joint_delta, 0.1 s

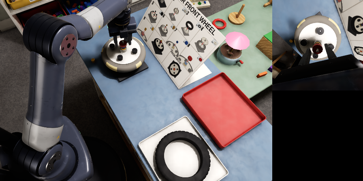R joints -33 43 61 0 76 140, 517 296 135, -1 0 -100, 95 -30 -1, 49. Torso joints 412. Base. Camera 249 -266 843, 24 41 -88, 86 -51 0

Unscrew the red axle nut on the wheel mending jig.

R499501499500501501460 B500500500
